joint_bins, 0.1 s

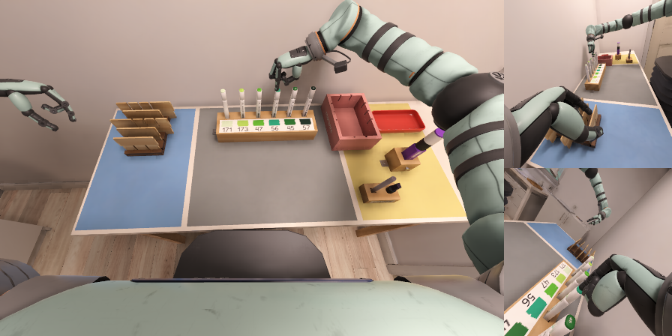R joints 77 42 -63 62 -72 79 89, 561 -72 167, -9 27 -96, -3 96 27, 0, tips 17 37 67, 14 40 105, 5 36 63. L joints 98 94 -120 75 -42 94 87, 405 439 206, -43 -36 -82, -64 76 0, 15, tips 13 -20 104, 13 -59 105, 6 -36 62. Torso joints 248. Base. Head 0 57. Camera 117 3 553, 44 0 -90, 0 -100 0

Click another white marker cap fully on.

128 128 128 128 128 128 128 0 128 128 128 128 128 128 128 128 128 128 128 128 128 128 128 128 49 128 128 128 128 128 128 128 128 128 128 128 128 128 128 128
